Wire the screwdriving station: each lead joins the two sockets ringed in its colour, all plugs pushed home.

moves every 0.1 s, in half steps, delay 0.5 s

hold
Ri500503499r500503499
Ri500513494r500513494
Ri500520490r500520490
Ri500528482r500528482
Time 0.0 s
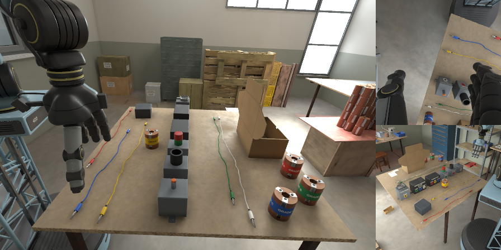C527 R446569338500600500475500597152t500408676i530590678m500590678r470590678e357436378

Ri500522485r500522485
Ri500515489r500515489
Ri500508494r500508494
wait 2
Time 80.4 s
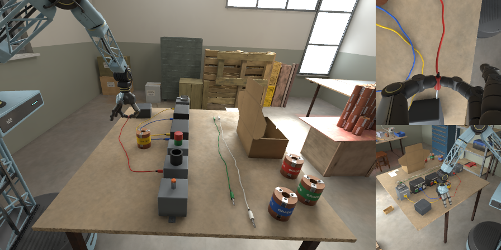C527 R416625511502600500402502521005t500484656i530600673m500512659r470601672e389467440

R575512462496562495500
R577518465495562497500
R581526469496560498500
R585536471496560498500
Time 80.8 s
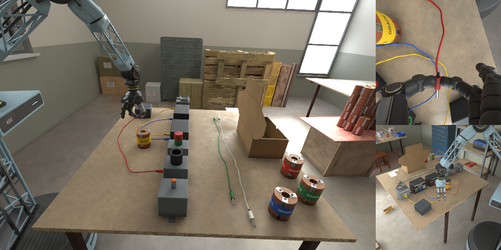C527 R431623502503600497422504563005t500484656i530595676m500512659r470596675e389466439

R589540473497558497500
R586540478497550497500
R565532485499532498500
R541520493499512498500
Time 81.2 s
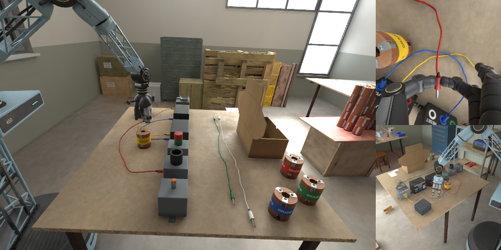C527 R447626494503600493459507591005t500484656i530594677m500512659r470595676e393472441

R520508496500502497500
R510502500
hold
R500500500
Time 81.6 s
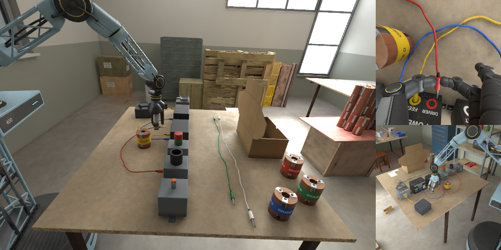C527 R465634489500600491497509599005t500484656i530594677m500512659r470595676e401484444

hold
hold
hold
R500498500500502500500
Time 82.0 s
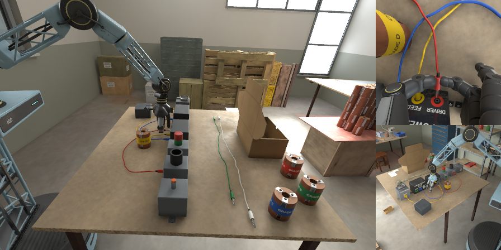C527 R469636488500600491500509600005t500484656i530594677m500512659r470595676e403486444

R503498503500504500500
R505498503
R504500502
R504500499
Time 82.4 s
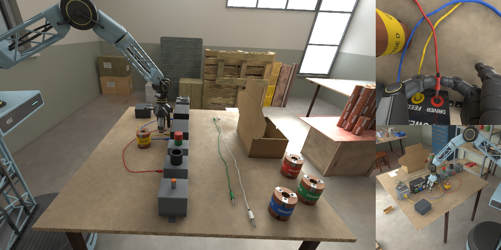C527 R469636488500600491499509600005t500484656i530594677m500512659r470595676e402486444

R509500498
R510498500
R511498501
R511498501
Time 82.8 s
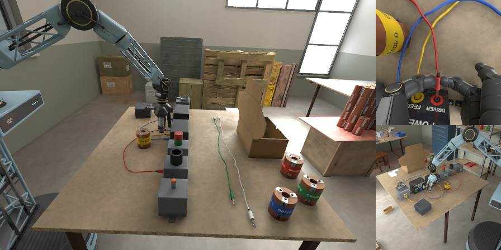C527 R470636489500600491501509600005t500484656i530594677m500512659r470595676e403486445

R512500498500498500500
R512498498500494497500
R510498500499490493500
R510498500499488493500
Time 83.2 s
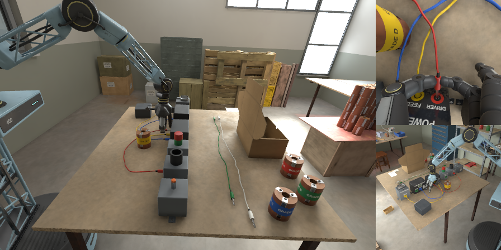C527 R471636489500600491501509600005t500484656i530594677m500512659r470595676e403487444

R511498501499488493500
R514498501501488492500
R514498501499490493500
R511496501499494496500
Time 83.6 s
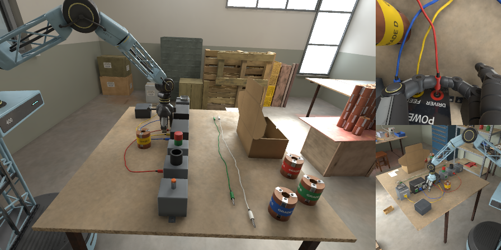C527 R474636489502600490497510600005t500484656i530594677m500512659r470595676e404488444

R510496502
R507496502502498499500
hold
hold
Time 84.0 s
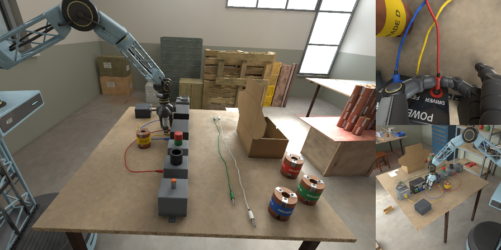C527 R475636488508599490490510599005t500484656i530594677m500512659r470595676e403487445

R504498502500500500500t500509495m500484490
R501498502t500500499m500499500
R498498501t500499500m500499500
R494496499499498498500m500500499
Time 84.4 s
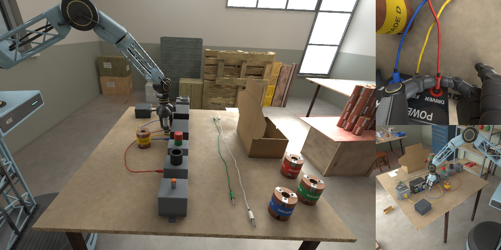C527 R476636489509599491489510599005t500484656i530594677m500512659r470595676e403487445

R486496499500494497500t500499500m500500499e495488494
R477496501500490497500t500503500i500530481m500494498r500529482
R479500499500492497500t500511495i500525485m500483491r500524486
R484504500502496499500t500513494i500514491m500480489r500513492
Rt500513493i500499501m500480488r500498502
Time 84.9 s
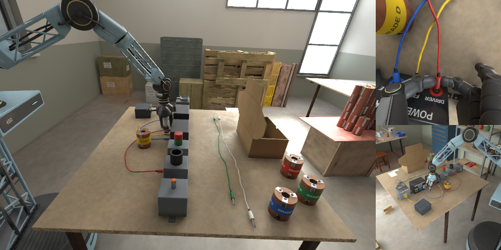C527 R476636489509599491489510599009t500482657i530594677m500514660r470595676e402486445

R499502498t500513493i500494504m500481488r500493505
Rt500514493i500493505m500482489r500493504
Rt500514492i500497502m500481488r500499501
Rt500515492i500496503m500480488r500504497
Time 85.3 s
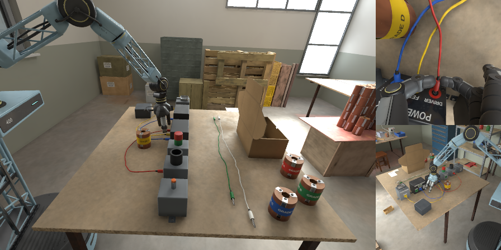C527 R472635489512599491485510598005t500483657i530617664m500512659r470617663e401483445

Rt500515491i500496502m500479487
R501500502
R508500501500498500500t500517489i500498501m500477485r500503498
R517502502500496500500i500496502r500503498
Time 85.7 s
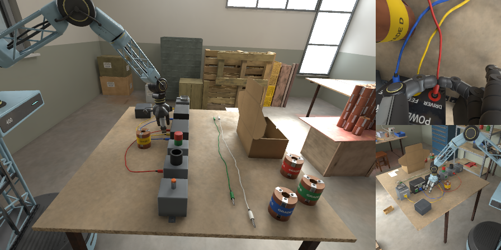C527 R472636488511599492485510598000t500485657i530610668m500508658r470606671e401483444

R527500501t500518489i500495503m500476484r500502498
R533498502
R541498503t500518488i500496502m500475483
R535502502t500519487i500497501m500474482r500495503
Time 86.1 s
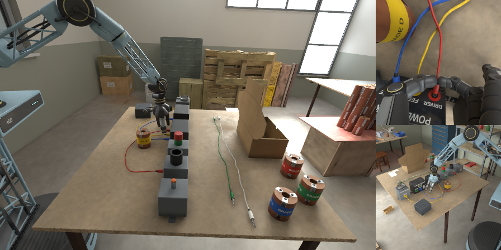C527 R472636488511599492485510598000t500485658i530606671m500508658r470609670e401484445

R531500500500498497500i500497501m500473481r500493504
R531500500t500520487r500492505
hold
Rt500521486i500498501m500471480r500495503
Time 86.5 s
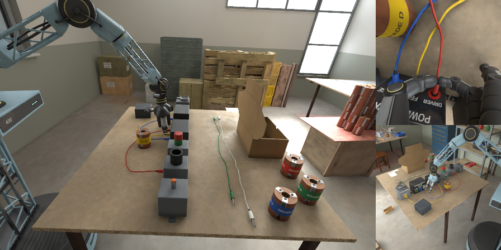C527 R475636489511599492484510598000t500486658i530602673m500509658r470610668e402486444

R528500500
R514500501t500521485i500497501m500470478
R497500503
R494502502
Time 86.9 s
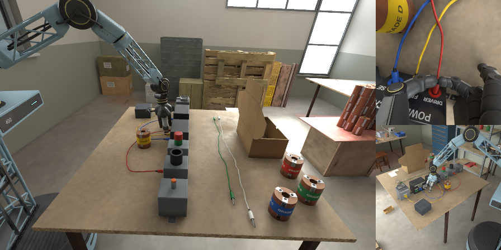C527 R475636489512599491484510598000t500486658i530598674m500509658r470604672e402486445

R494502502t500521485m500471479r500499500
R497502500t500514490i500508497m500480486r500505497
R498502501t500501496i500516491m500498496r500515491
R497500503t500491500i500522487m500512501r500521486
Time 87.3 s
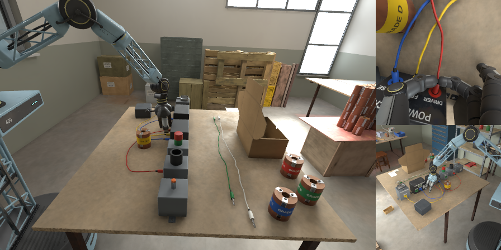C527 R475636489513599492484510598000t500486658i530596675m500509658r470600674e401485445

R494500502t500489501i500519487m500515502r500520486
R494498499t500489502i500513490m500517504r500511491
R497496497t500494500i500509493m500508502r500506494
R496492498t500498499m500502500r500502498
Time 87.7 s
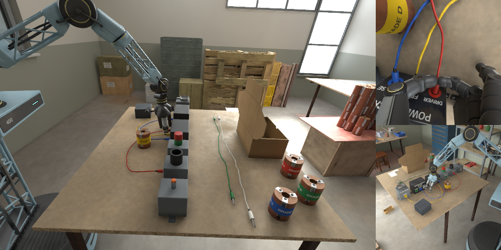C527 R475636489512599492484510598000t500486658i530599674m500508658r470602673e402485445

R493486498m500499500
R486466493501506502500r500503497
R478442482501514502500m500499500r500505496
R469422463503530503500
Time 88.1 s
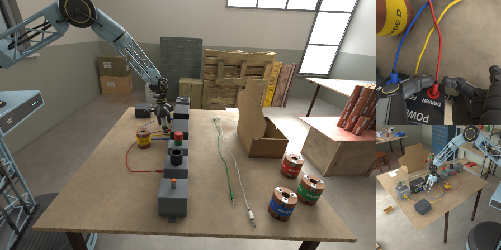C527 R473636489512599492483510598024t500476659i530620660m500523660r470622660e401484445

R465410446505544506500
R469408435506554508500
R477410431508560506500
R488414429508562506500
